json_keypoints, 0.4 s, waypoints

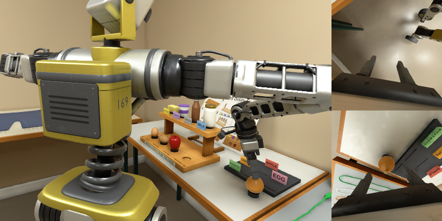R 270 -402 104, 3 -26 -96, 100 8 0, 85. L 360 311 143, 0 0 -100, -98 -19 0, 59. Base. Camera -445 -295 462, 93 28 -24, 30 -95 3
{"right": {"points": [267.3, -370.7, 219.9, 217.7, -406.5, 103.9, 322.8, -397.8, 104.3]}, "left": {"points": [360.0, 310.5, 263.1, 321.5, 303.5, 143.0, 399.0, 318.1, 143.2]}, "base": [0.0, 0.0, 0.000]}

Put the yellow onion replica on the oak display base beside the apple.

{"right": {"points": [269.5, -387.4, 153.1, 219.3, -422.4, 37.2, 324.5, -413.7, 37.1]}, "left": {"points": [359.9, 310.6, 263.1, 321.4, 303.6, 143.0, 398.8, 318.2, 143.2]}, "base": [0.2, 0.0, 0.000]}
